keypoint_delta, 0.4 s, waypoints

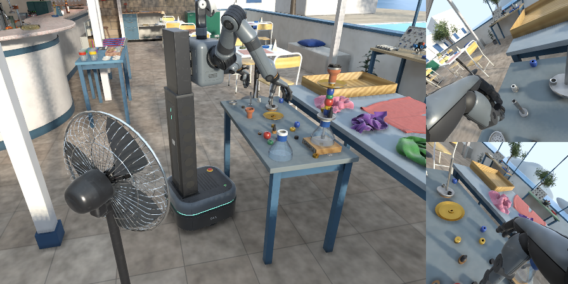R 367 559 1642, 0 100 0, 88 0 47, 96, tips 17 -13 122, 29 106 123, 6 107 125, -18 107 121. L 234 634 2178, 7 100 -5, -51 0 -86, 10, tips 16 -35 123, 25 -62 125, 6 -61 124, -14 -43 56. Base. Camera 1492, -1 45 89, 100 1 0

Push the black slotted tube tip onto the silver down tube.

R500500501 L519513511506500509496500492t505465483i498520492m500518491r500501500 B500500500
